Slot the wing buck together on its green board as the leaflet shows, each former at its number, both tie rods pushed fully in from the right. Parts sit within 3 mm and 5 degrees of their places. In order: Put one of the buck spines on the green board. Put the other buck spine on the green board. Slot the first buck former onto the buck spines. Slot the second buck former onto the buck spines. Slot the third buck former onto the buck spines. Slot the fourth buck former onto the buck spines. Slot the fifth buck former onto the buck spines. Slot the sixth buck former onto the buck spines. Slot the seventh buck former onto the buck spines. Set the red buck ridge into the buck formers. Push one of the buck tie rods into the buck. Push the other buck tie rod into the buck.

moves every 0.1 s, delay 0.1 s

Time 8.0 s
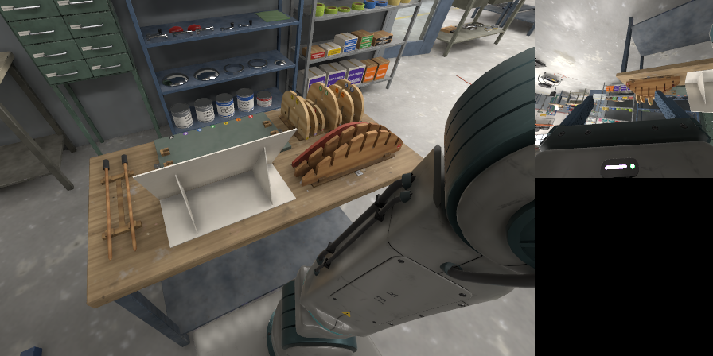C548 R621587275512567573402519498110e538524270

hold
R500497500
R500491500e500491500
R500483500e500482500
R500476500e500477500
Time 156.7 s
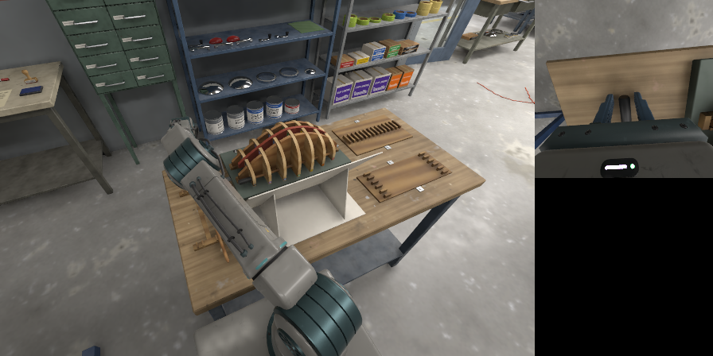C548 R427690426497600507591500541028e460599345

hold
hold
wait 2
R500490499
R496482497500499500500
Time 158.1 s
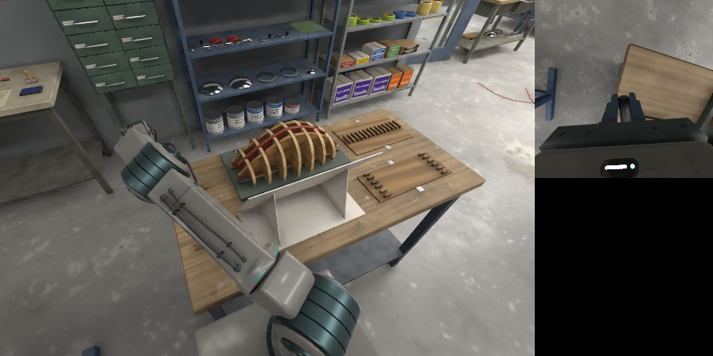C548 R398677403500599516566488574018e446588327

R456488467504482497500e483503475
R456488467504481497500e484504475
R456488466504481497500e485507478
R457487468504482497500
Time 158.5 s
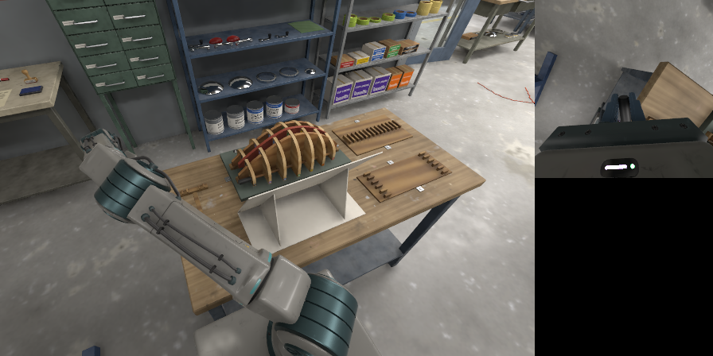C548 R380671390499598522542480588018e440590317

R460489473504482497500
R465490480504482497500
R476495492503481498500
R486498502503481500500
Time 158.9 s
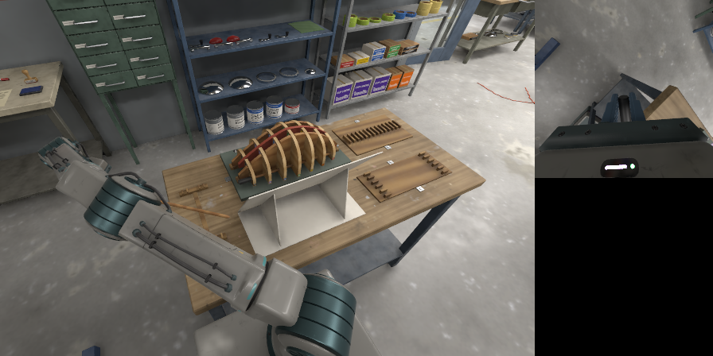C548 R365667381497596527517474595018e437596314

R493500509502481500500
R495499511503481500500
R496501513503482500500
R496501512503482501500
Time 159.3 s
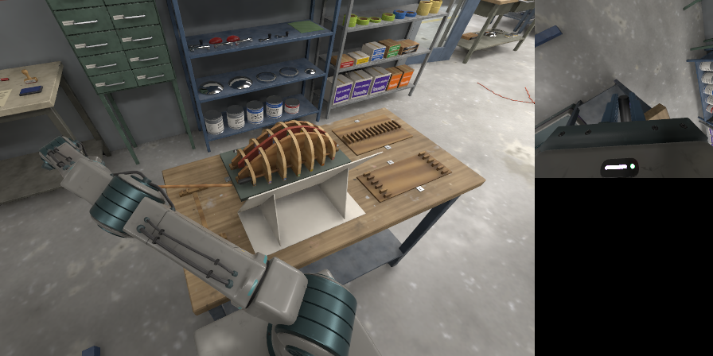C548 R362668385489595529490470595018e438596316

R497503512502482501500
R498506511502482500500
R500516512502486500500
R502525512501490500500
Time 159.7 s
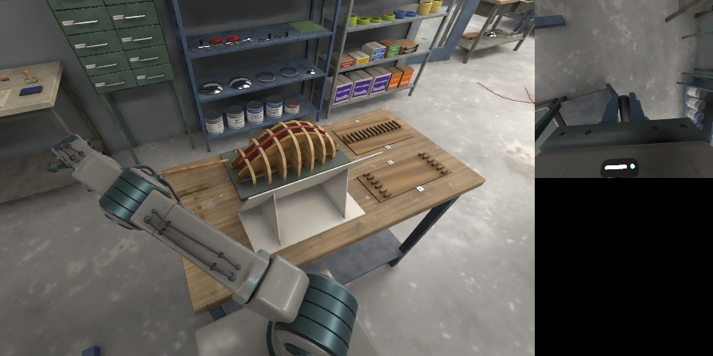C548 R361671390482594528468468589018e440597321

R506530512500494500500
R509529510500495500500
R514519508
R516508508
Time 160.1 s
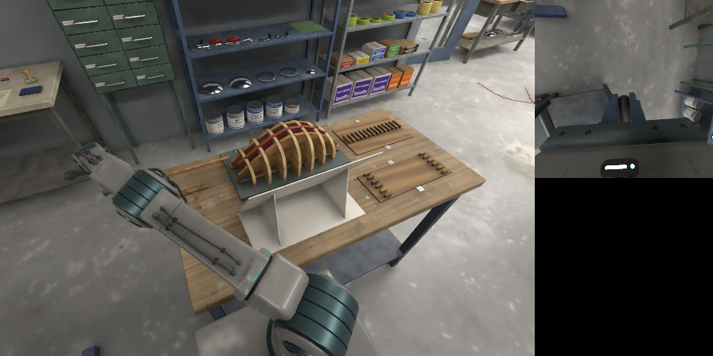C548 R365682394480594526461468586018e441601324

R511501505
hold
hold
hold
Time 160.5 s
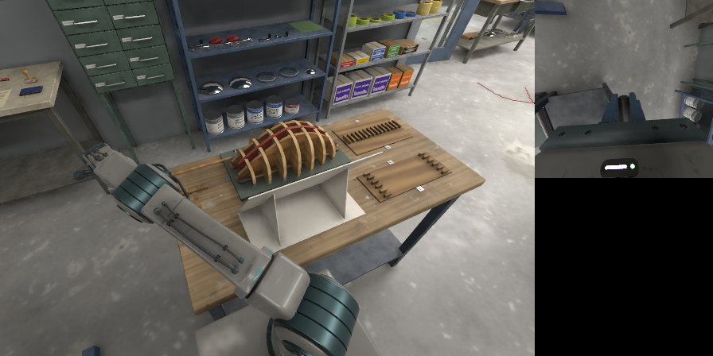C548 R368683396480594526461467586018e442598325

R505499502
R508499503
R510499504
R510499504
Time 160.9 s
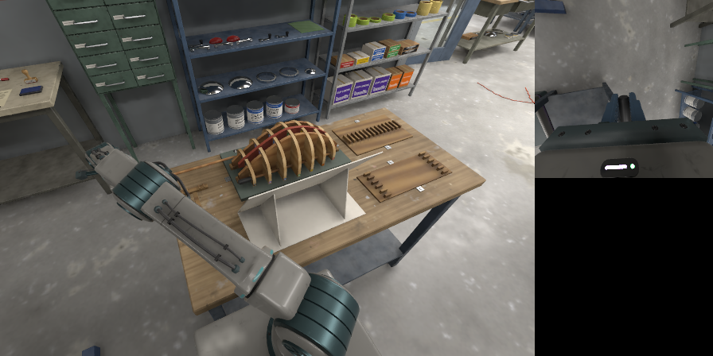C548 R370683397480594526461467586018e443596325

R511499505
R511499505
R512499505
R514500506
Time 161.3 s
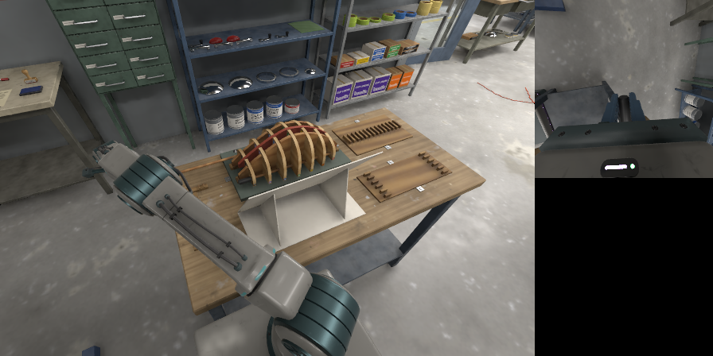C548 R375682399479594526461467586018e445592326

R521500510e506488502
R528499513
R532499514
R533500514
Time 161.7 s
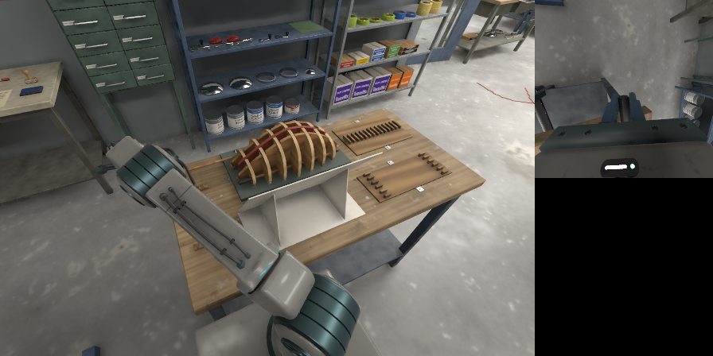C548 R385683403479594526461467586018e448587328

R533500515
R532499514
R533500514
R533499515
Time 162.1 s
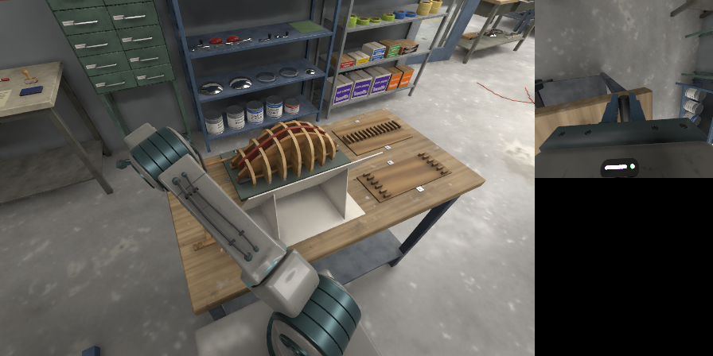C548 R399682409479594526461467586018e455581333

R533500514499500499500
R532499514498500498500
R532501514496500498500
R533500514494500497500
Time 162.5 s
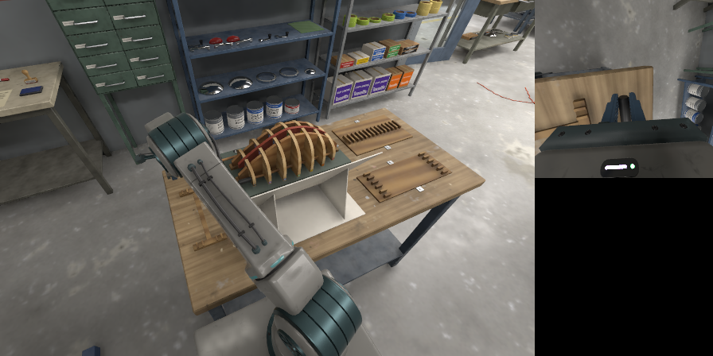C548 R412683415481595523460471587018e463578339

R533500514494500497500
R532500514494500497500e514504513
R533501514494500497500e513506513
R533500514494500497500
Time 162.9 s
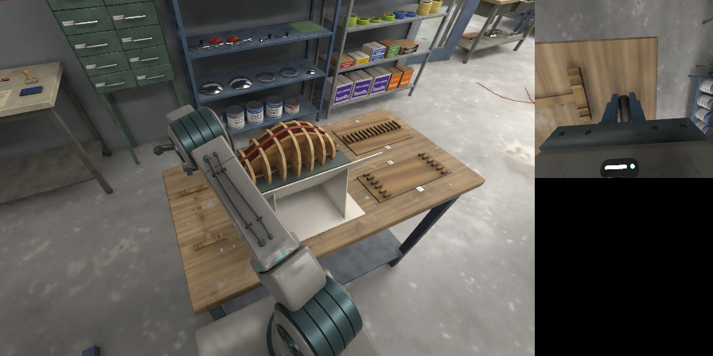C548 R426683421485598515459480589018e469580345

R533500514494500497500
R532499514494500497500
R533500514493500497500
R533500513493500497500
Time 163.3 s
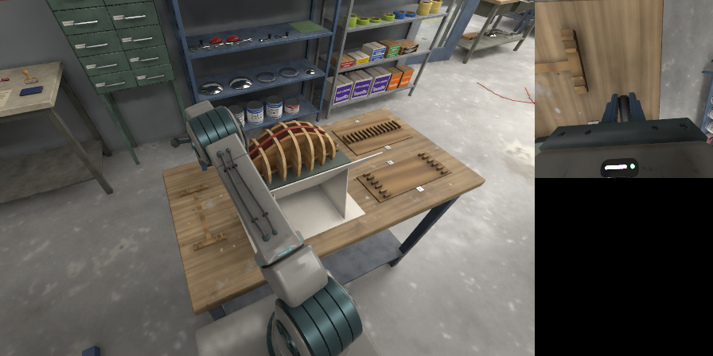C548 R439683427489599506459490591018e476584352

R533500514494500497500
R532500513494500497500
R528500512495500498500
R524500510496500498500
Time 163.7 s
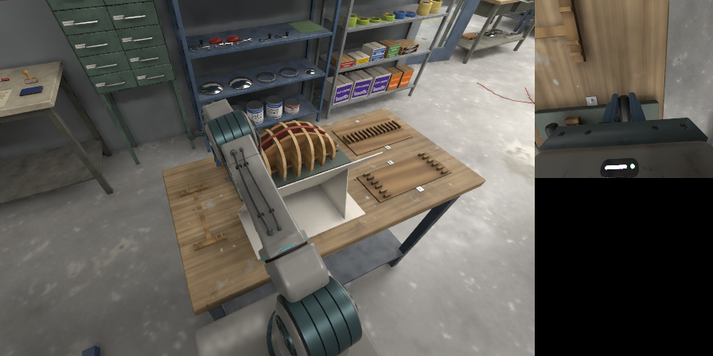C548 R452683432493600497459500591018e483590357

R518500508
R513500506
R511500505
R509499504
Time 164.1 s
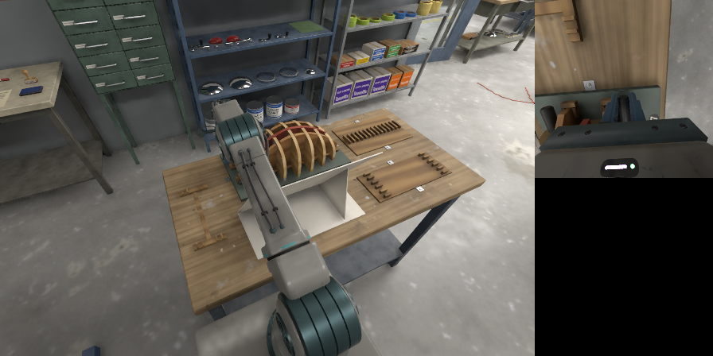C548 R459683435494600495459502591018e486592360

R506500502
hold
hold
hold
R500500500500500500510
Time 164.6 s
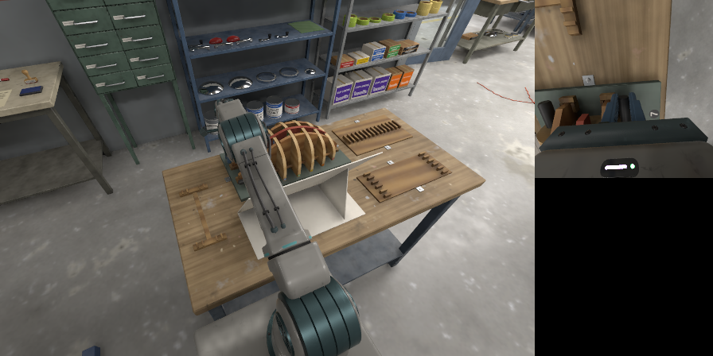C548 R460683436494600495459502591018e487592360

R500500500500500500508
hold
hold
R500495500
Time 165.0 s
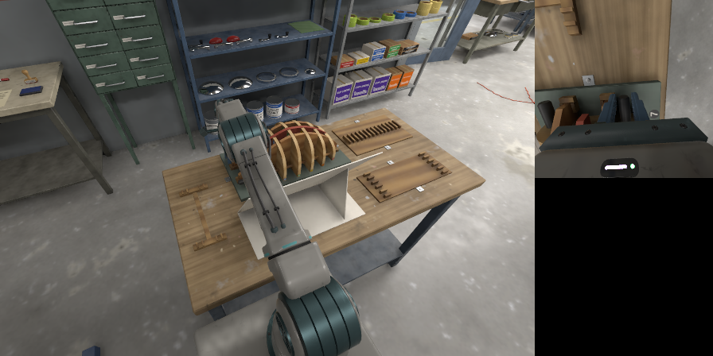C548 R460683436494600495458502591026e487592360

R500486500
R497474498
R493464495
R489457489504500502540e494460480
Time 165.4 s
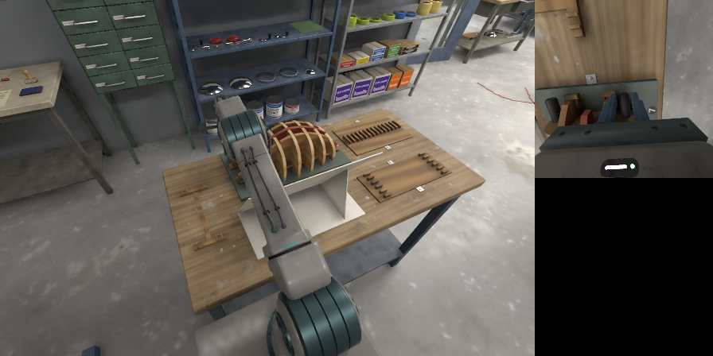C548 R459676435494600495459502591026e487586358

R488453483510500504540
R489452476515500505540
R490453474516500506520
R492460478514500505500
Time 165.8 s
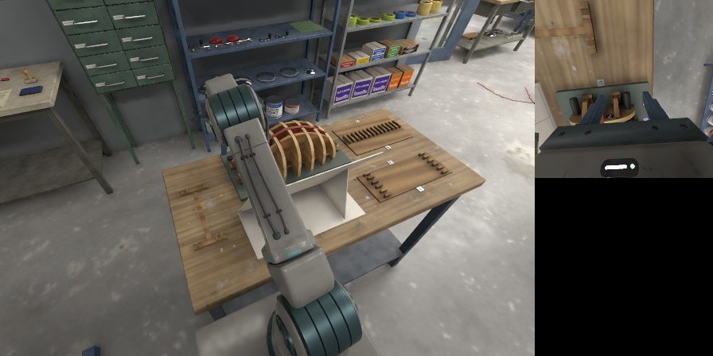C548 R455656428488599511459485590079e487560342

R494469483511500504500
R496481489506500502500
R498491495502500501500
hold
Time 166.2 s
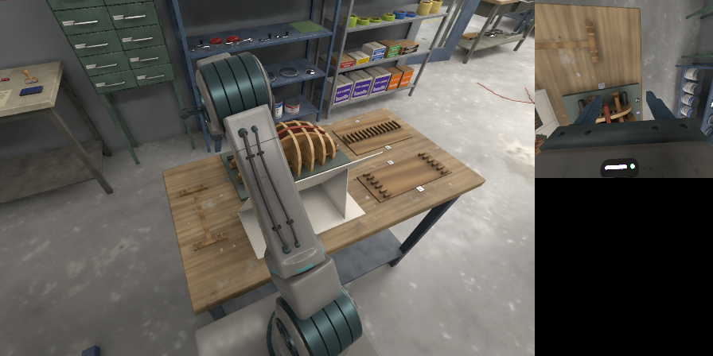C548 R452644422483595524460471587079e489549333

R500501501
hold
hold
hold
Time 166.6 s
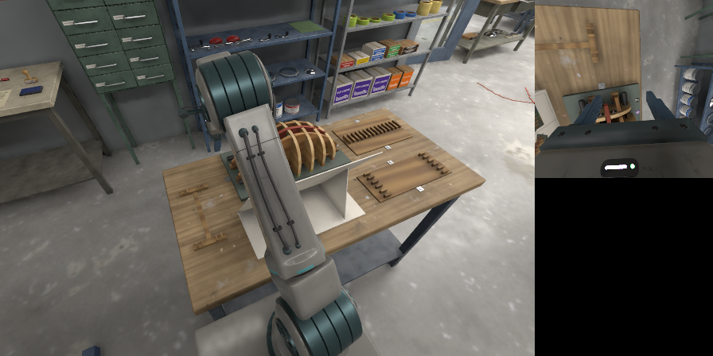C548 R452645422483595524460471587079e489549333

hold
hold
hold
hold
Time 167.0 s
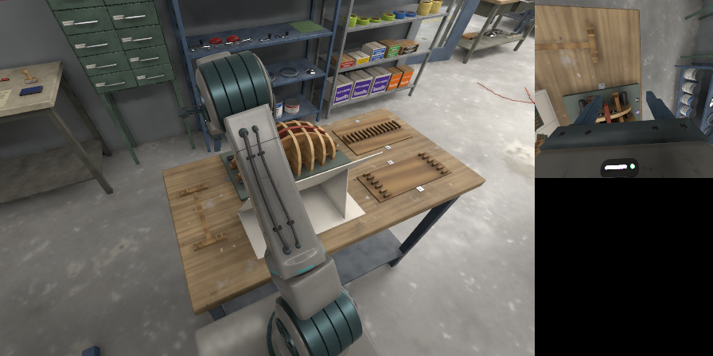C548 R452645422483595524460471587079e489549333

hold
hold
hold
hold
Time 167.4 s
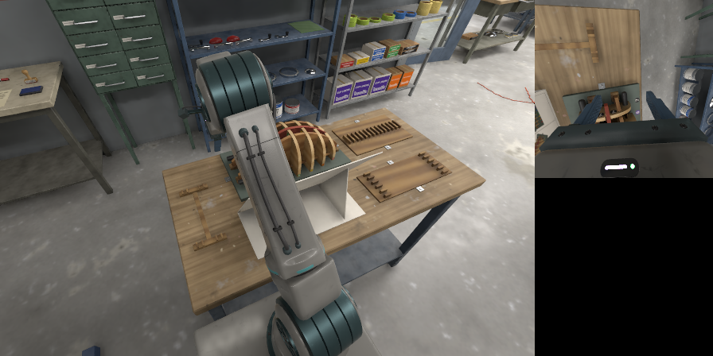C548 R452645422483595524460471587079e489549333

done
